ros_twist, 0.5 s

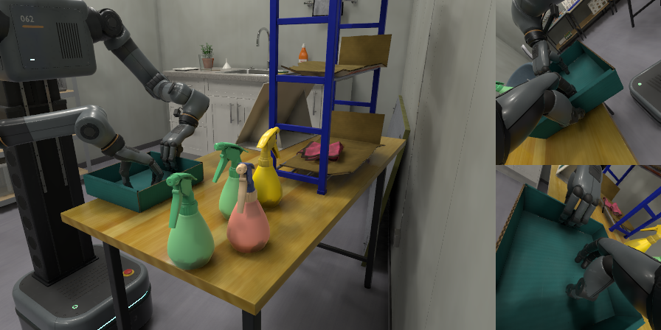R 473 -12 20, 0 1 -100, 50 87 1, 48, tips 19 16 123, 27 82 124, 6 79 124, -16 81 121. L 444 143 32, -1 -6 -100, -2 100 -6, 3, tips 16 -40 122, 25 -59 125, 6 -60 125, -14 -61 121. Base. Camera 1251 -613 413, -53 78 -34, 83 56 -1

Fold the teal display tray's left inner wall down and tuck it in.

right_twist: {linear: {x: 0.000, y: 0.000, z: 0.001}, angular: {x: 0.00, y: 0.00, z: 0.00}}
right_gripper: {position: 0.051}
right_thumb: {thumb_x: 0.000, thumb_y: 0.000, thumb_z: 0.000}
right_index: {index_x: 0.000, index_y: 0.000, index_z: 0.000}
right_middle: {middle_x: 0.000, middle_y: 0.000, middle_z: 0.000}
right_ring: {ring_x: 0.000, ring_y: 0.000, ring_z: 0.000}
left_twist: {linear: {x: -0.001, y: -0.001, z: -0.033}, angular: {x: 0.32, y: 0.00, z: -0.01}}
left_gripper: {position: 0.000}
left_thumb: {thumb_x: 0.000, thumb_y: 0.000, thumb_z: 0.000}
left_index: {index_x: 0.000, index_y: 0.000, index_z: 0.000}
left_middle: {middle_x: 0.000, middle_y: 0.000, middle_z: 0.000}
left_ring: {ring_x: 0.000, ring_y: 0.000, ring_z: 0.000}
cmd_vel: {linear: {x: 0.000, y: 0.000}, angular: {z: 0.002}}
